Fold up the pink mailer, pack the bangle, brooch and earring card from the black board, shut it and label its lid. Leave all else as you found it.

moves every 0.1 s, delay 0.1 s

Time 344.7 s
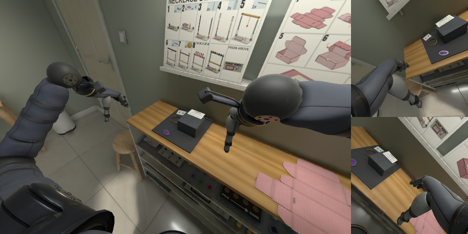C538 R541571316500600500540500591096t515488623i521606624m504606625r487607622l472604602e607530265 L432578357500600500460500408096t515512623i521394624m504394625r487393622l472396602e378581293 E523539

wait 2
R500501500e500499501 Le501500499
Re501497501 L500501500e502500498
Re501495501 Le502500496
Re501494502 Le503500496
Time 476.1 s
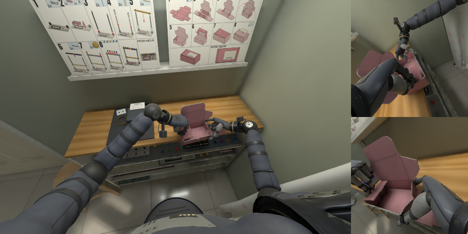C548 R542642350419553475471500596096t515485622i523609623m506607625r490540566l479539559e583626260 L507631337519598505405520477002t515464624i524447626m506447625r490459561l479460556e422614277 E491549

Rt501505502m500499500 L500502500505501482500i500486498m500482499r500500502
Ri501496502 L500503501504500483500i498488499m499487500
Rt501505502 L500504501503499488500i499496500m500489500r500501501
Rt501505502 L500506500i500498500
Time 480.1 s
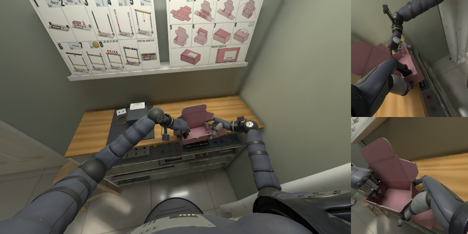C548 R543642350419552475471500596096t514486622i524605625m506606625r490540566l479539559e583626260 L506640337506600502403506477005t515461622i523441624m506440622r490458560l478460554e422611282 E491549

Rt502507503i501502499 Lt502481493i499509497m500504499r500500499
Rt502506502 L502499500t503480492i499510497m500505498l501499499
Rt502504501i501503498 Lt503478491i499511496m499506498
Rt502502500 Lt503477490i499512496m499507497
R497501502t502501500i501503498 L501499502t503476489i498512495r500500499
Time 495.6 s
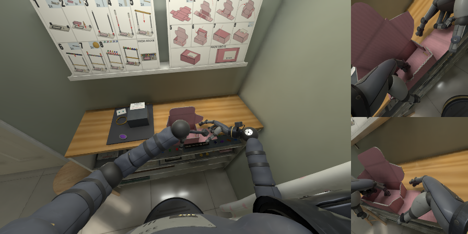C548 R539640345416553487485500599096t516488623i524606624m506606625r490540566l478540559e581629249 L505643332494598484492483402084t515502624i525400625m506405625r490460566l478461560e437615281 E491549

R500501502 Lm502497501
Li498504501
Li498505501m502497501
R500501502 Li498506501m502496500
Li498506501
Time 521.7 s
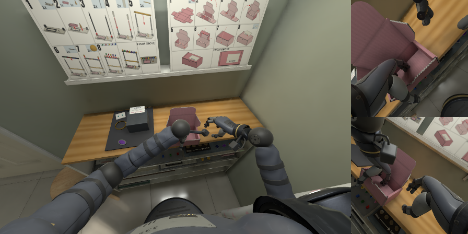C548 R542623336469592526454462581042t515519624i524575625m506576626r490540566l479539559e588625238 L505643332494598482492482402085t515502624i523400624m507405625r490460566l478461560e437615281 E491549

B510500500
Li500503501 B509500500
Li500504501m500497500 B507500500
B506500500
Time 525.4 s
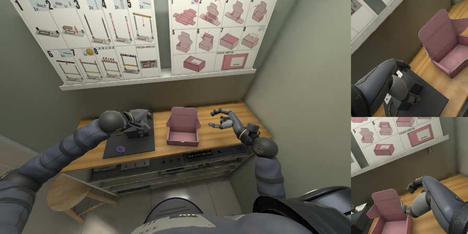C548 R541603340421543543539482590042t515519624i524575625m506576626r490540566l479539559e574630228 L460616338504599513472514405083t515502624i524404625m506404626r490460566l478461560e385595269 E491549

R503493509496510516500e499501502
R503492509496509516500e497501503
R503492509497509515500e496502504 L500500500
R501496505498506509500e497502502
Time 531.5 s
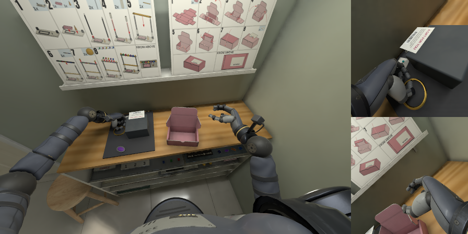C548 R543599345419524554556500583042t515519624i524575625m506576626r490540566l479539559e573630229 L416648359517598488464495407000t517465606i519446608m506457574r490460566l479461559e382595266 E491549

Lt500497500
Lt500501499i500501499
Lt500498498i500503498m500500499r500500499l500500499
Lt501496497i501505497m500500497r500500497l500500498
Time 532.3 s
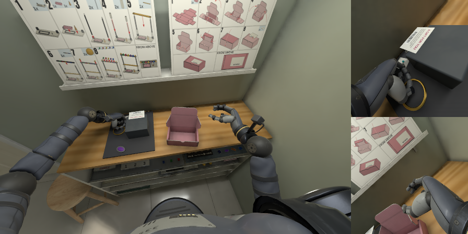C548 R543599345419524554556500583042t515519624i524575625m506576626r490540566l479539559e573630229 L416648359517598488464495407000t518464605i520448608m506457570r490460562l480461556e382595266 E491549

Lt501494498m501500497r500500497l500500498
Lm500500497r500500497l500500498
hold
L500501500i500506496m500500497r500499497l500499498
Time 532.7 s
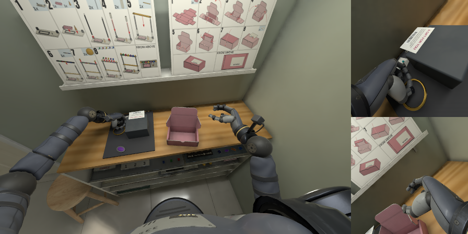C548 R543599345419524554556500583042t515519624i524575625m506576626r490540566l479539559e573630229 L416648359517598488464495407000t518463606i520449608m506457567r490460559l479461554e382595266 E491549

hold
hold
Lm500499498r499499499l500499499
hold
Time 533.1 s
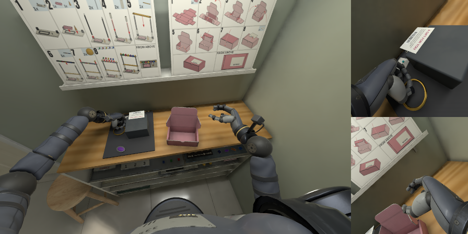C548 R543599345419524554556500583042t515519624i524575625m506576626r490540566l479539559e573630229 L416648360517598488464495407000t518464606i519448608m507456564r490459557l479460552e382595266 E491549

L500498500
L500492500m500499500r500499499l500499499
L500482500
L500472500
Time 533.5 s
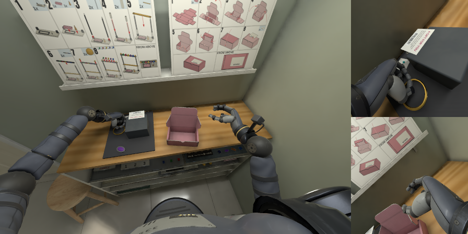C548 R543599344419525554556500583042t515519624i524575625m506576626r490540566l479539559e573630229 L416645359517598488464495407000t518464606i519448608m507455563r490458556l478458551e381593266 E491549

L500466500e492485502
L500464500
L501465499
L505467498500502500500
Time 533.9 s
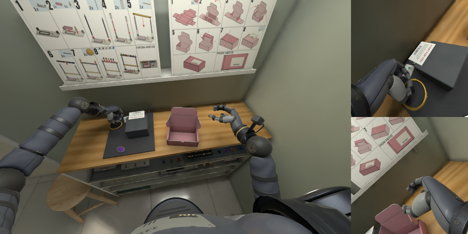C548 R543599345419524554556500583042t515519624i524575625m506576626r490540566l479539559e573630229 L417628359517598488464495407000t518464606i519448608m507455563r490458556l478458551e378588267 E491549

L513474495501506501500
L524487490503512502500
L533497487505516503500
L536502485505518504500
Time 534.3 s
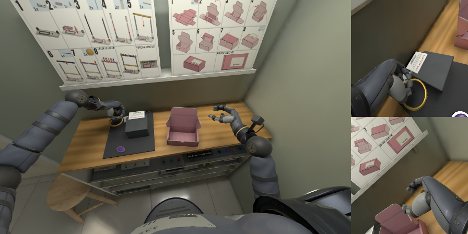C548 R543599345419524554556500583042t515519624i524575625m506576626r490540566l479539559e573630229 L426623356512599490450498413000t518464606i519448608m507455563r490458556l478458551e378587267 E491549

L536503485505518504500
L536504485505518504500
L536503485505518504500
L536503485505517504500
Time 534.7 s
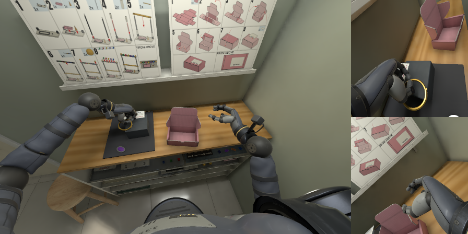C548 R543599344419524554556500583042t515519624i524575625m506576626r490540566l479539559e573630229 L441624349504600496428500430000t518464606i519448608m507455563r490458556l478458551e380589269 E491549

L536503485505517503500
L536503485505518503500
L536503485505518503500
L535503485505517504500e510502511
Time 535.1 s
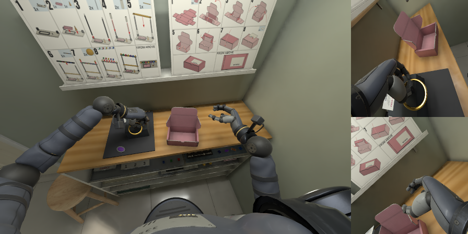C548 R543599345420524554556500583042t515519624i524575625m506576626r490540566l479539559e573630229 L458626342498600505411500455000t518464606i519448608m507455563r490458556l478458551e385592272 E491549

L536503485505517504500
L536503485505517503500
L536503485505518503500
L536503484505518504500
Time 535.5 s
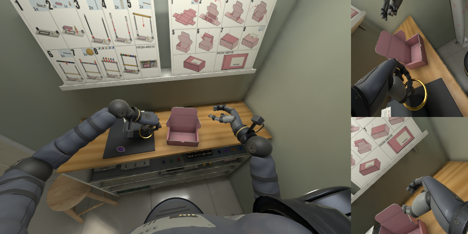C548 R543599344420524554556500583042t515519624i524575625m506576626r490540566l479539559e573630229 L474627336495599514402497480000t518464606i519448608m507455563r490458556l478458551e391593278 E491549

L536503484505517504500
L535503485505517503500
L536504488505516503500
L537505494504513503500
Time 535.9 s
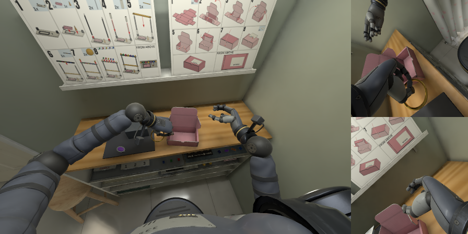C548 R543599345420524554556500583042t515519624i524575625m506576626r490540566l479539559e573630229 L488629331494597522400493501000t518464606i519448608m507455563r490458556l478458551e400595285 E491549

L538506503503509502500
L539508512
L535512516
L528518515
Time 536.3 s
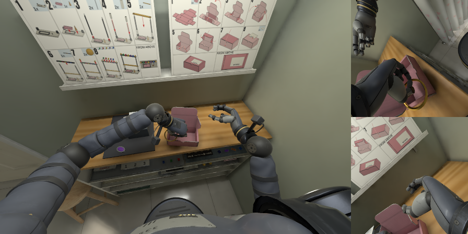C548 R543599344420524554556500583042t515519624i524575625m506576626r490540566l479539559e573630229 L504633334494597524401491509000t518464606i519448608m507455563r490458556l478458551e415596292 E491549

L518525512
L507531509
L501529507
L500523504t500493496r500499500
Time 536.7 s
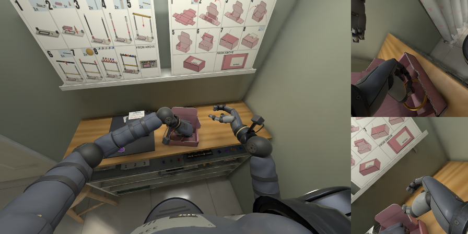C548 R543599344420524554556500583042t515519624i524575625m506576626r490540566l479539559e573630229 L509645339494597524401491509000t518464606i519449608m507455563r490458556l478458551e421600291 E491549

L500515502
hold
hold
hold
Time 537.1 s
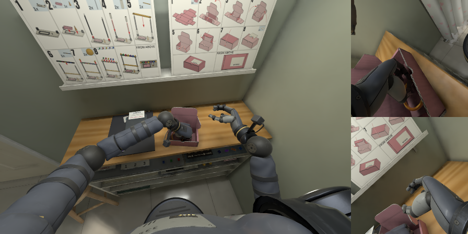C548 R543599345419524554556500583042t515519624i524575625m506576626r490540566l479539559e573630229 L509649339494597525401491509000t517464606i519448608m507455563r490457556l478458551e422601290 E491549

hold
hold
Lt500495498i501505497
L500499500t500498499i500502499
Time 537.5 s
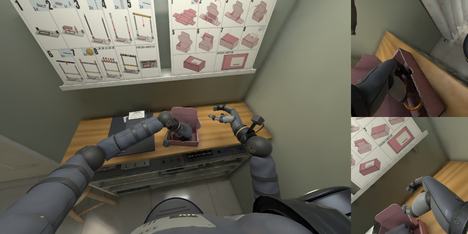C548 R543599344419524554556500583042t515519624i524575625m506576626r490540566l479539559e573630229 L509648339494597525401491509000t517464606i519448608m507455563r490457556l478458551e422601290 E491549

L500498499t500501500i500499500
L499495498t500502500i500498500
L499483496t500504501i499496500
L498469493t500509501i498487500m500502503r500502503l500501503
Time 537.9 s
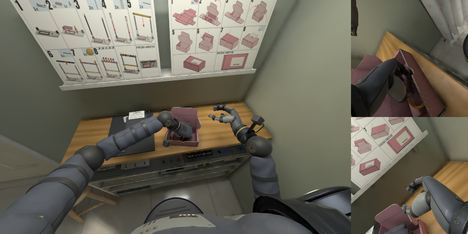C548 R543599344419524554556500583042t515519624i524575625m506576626r490540566l479539559e573630229 L509643338494597525401491509001t517466607i519446608m507455563r490457556l478458551e421600291 E491549

L493465490m500501504r500503504
L485469487t500504500m500502508r500502506l501502506
L471477483m500501507l500501504
L460485480m500500506r500500503l500500503
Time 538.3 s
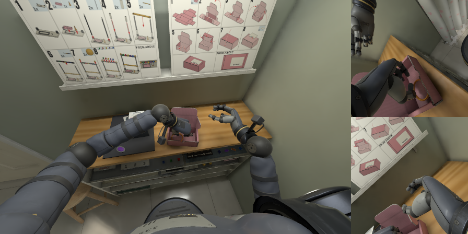C548 R543599344419524554556500583042t515519624i524575625m506576626r490540566l479539559e573630229 L499631332494597525401491509011t517472607i517435608m507457571r490459562l478460556e412596290 E491549

L455491483499495500500m500499504r500500502l500500502e458495480
L456496488499489499500r500500502e460496477
L459499493499485498500r500500502
L461500496499483498500r500500502l501500501
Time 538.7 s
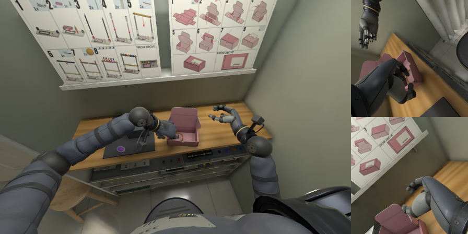C548 R543599344419524554556500583042t515519624i524575625m506576626r490540566l479539559e573630229 L481629327492597523401494492011t517472607i517435608m507456574r490460564l478460558e395595280 E491549

L461501497499482499500r500500502
L460502497499482499500
L461502497500482498500l500501501
L461501497500482498500
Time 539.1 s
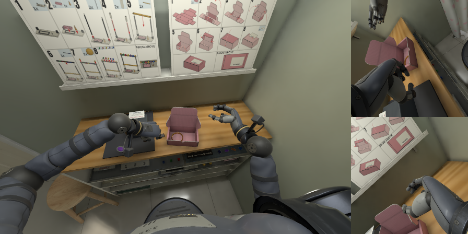C548 R543599344419524554556500583042t515519624i524575625m506576626r490540566l479539559e573630229 L463630326489597520406496465011t517472607i517435608m507456574r490460566l479461559e382594267 E491549

L461501497499482499500
L461501497499482499500
L461502497500482499500
L461502497500482498500
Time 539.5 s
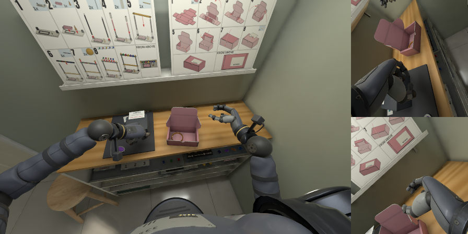C548 R543599344419524554556500583042t515519624i524575625m506576626r490540566l479539559e573630229 L446630324486598515419498441011t517472607i517435608m507456574r490460566l478461559e373590254 E491549

L460501497499482498500
L461501497499482498500
L462502497500482499500
L464506497500483499500
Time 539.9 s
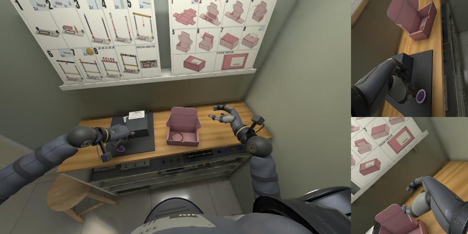C548 R543599345419524554556500583042t515519624i524575625m506576626r490540566l479539559e573630229 L431631323485598511436499423011t517472607i517435608m507456574r490460566l478461559e366584242 E491549

L475518498500488499500
L486529499500494500500
R500500500 L495522499500498500500
hold
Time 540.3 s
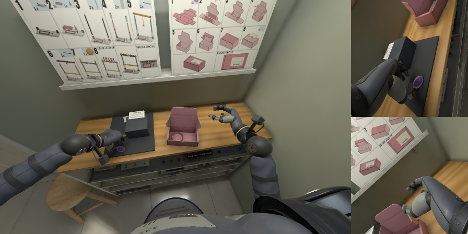C548 R543599344419524554556500583042t515519624i524575625m506576626r490540566l479539559e573630229 L423640322486599509446500416011t517472607i517435608m507456574r490460566l478461559e365584237 E491549

hold
hold
hold
L501509499500494500500t500504499i500496499
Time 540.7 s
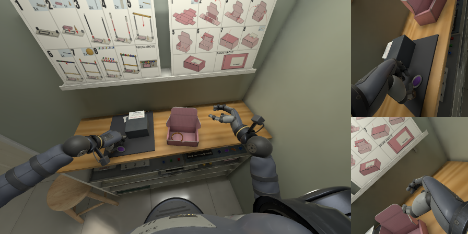C548 R543599344419524554556500583042t515519624i524575625m506576626r490540566l479539559e573630229 L423640322485598510445500416011t517472607i517435608m507456574r490460566l478461559e365584237 E491549

L503518497500489500500t499511500i499488499
L503521497500492500500t498512501i498488499
L501517499t498509501i499491500
L500510500t499504500
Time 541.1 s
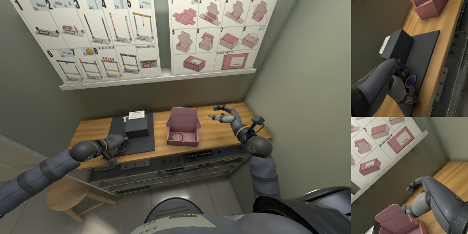C548 R543599344419524554556500583042t515519624i524575625m506576626r490540566l479539559e573630229 L424647321485598508455500411029t516483607i516423607m507456574r490460566l478461559e368589236 E491549

L500504500
hold
hold
Lt502492499i501508500
Lt502488500i501512501
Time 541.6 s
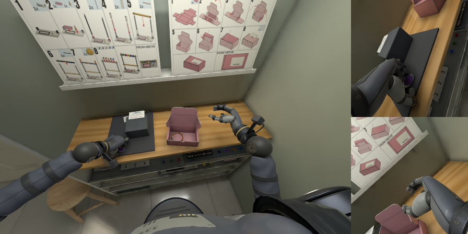C548 R543599344419524554556500583042t515519624i524575625m506576626r490540566l479539559e573630229 L424648322485598508455500411029t516483607i516423607m507456574r490460566l478461559e368589236 E491549

hold
Lt501492500i502512501
Lt500499500i500501500
Lt499504498i500502498m500500499r500500499
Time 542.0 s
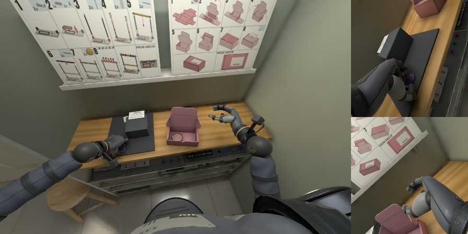C548 R543599344419524554556500583042t515519624i524575625m506576626r490540566l479539559e573630229 L424648322485598508455500411016t517475608i517432609m507456574r490460566l478461559e368589236 E491549

Lt499501498i500504497m500500497r500500497l501500498
Lt500500498i501506497
Lm500500497r500500497l501499497
L500501500t501495499i501507499m500500497r500500497l501500497
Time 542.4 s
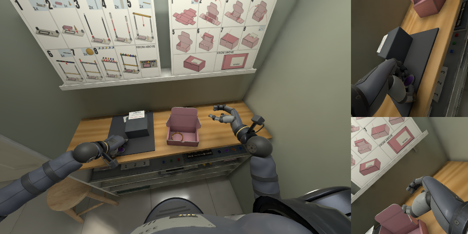C548 R543599344419524554556500583042t515519624i524575625m506576626r490540566l479539559e573630229 L424648321484598508454500411017t517477606i517434607m507456571r490460563l479461557e368589236 E491549

Lm500500497
Lm500500497r500500497l500500498
Li501507498m500500497r500500497l500500498
Lm500500497l500500498
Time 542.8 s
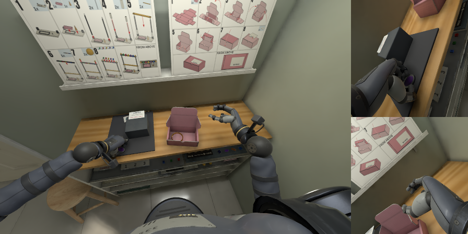C548 R543599344419524554556500583042t515519624i524575625m506576626r490540566l479539559e573630229 L424648322485598508454500411016t517476607i517434608m507456568r490460560l479461554e368589236 E491549

Lm500500497r500499497l500499498
hold
Lm500499497l500499498
hold
Lr499499499l500499499
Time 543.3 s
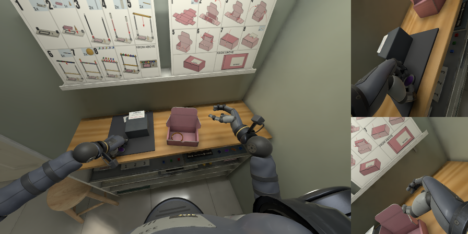C548 R543599344419524554556500583042t515519624i524575625m506576626r490540566l479539559e573630229 L424648322485598508454500411017t517476607i517434608m507455563r490459557l479459552e368589236 E491549

L500500500
L500496500
L500486501r500498499
L500473501
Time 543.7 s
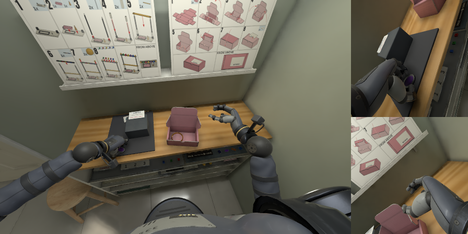C548 R543599344419524554556500583042t515519624i524575625m506576626r490540566l479539559e573630229 L424647321485598508454500411017t518476607i517434608m507455563r490458556l478459551e367588236 E491549

L506471500500503500500
L517476501500508499500
L527484503500513499500
L534491504501516499500
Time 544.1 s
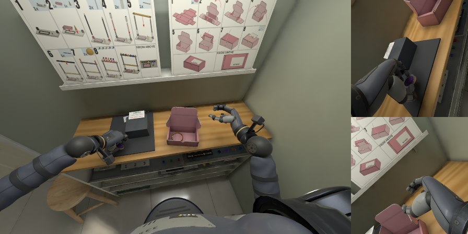C548 R543599344419524554556500583042t515519624i524575625m506576626r490540566l479539559e573630229 L429636322486599509447501415017t518476607i517434608m507455563r490457556l478459551e367587241 E491549

L537495504501518499500e509508522
L538496503501519499500t498496497
L538496504501519498500
L538497503501518498500
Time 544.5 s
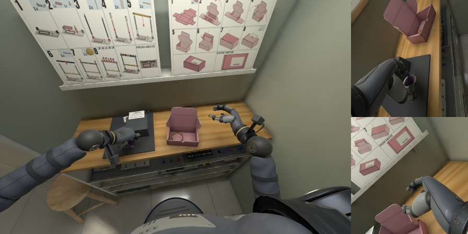C548 R543599344420524554556500583042t515519624i524575625m506576626r490540566l479539559e573630229 L448634324491599515424503435016t517476607i517433608m507455563r490457556l478459551e372591251 E491549

L537496503501518499500
L537496503501519499500
L538495504501519498500
L538496504501518498500
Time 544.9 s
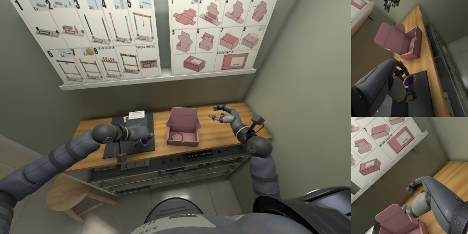C548 R543599344420524554556500583042t515519624i524575625m506576626r490540566l479539559e573630229 L462632325497598517410505456016t517475607i517433608m507455563r490457556l478459551e380595262 E491549

L538496503501518499500
L538496503501518499500
L538496504501518498500
L537496504501518498500
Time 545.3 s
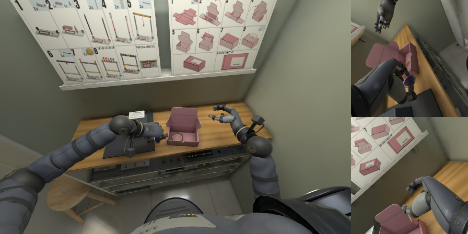C548 R543599344420524554556500583042t515519624i524575625m506576626r490540566l479539559e573630229 L479630327503598519402507482016t517475607i517433608m507455563r490457556l478459551e390597274 E491549

L538497505501516499500
L540499507500512499500
L542501510500506499500
L542503512
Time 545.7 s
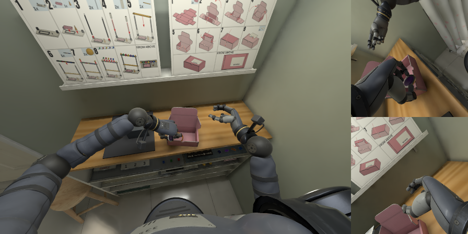C548 R543599344420525554556500583042t515519624i524575625m506576626r490540566l479539559e573630229 L497630329509598518400509503016t517475607i517433608m507455563r490457556l478459551e404598285 E491549

L537508512
L529515511501500500500
L518523510
L508530508
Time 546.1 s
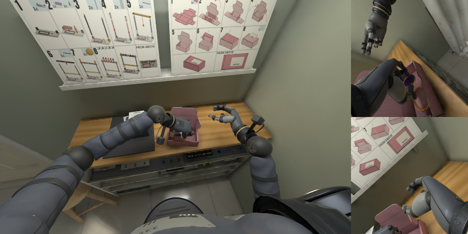C548 R543599344420524554556500583042t515519624i524575625m506576626r490540566l479539559e573630229 L511635334509598518400508504016t517475607i517433608m507455563r490457556l478459551e417600289 E491549

L501530506
L500523504
L500514502
L500506501
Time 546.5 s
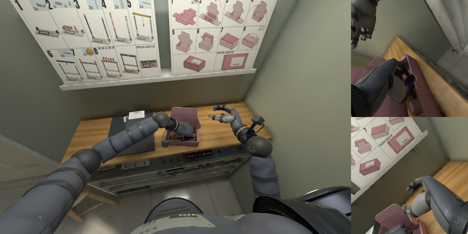C548 R543599344420524554556500583042t515519624i524575625m506576626r490540566l479539559e573630229 L513646337509598519400509504016t517475607i517433608m507455563r490457556l478459551e419603288 E491549

hold
hold
hold
hold
L500499500t500497498i501506497
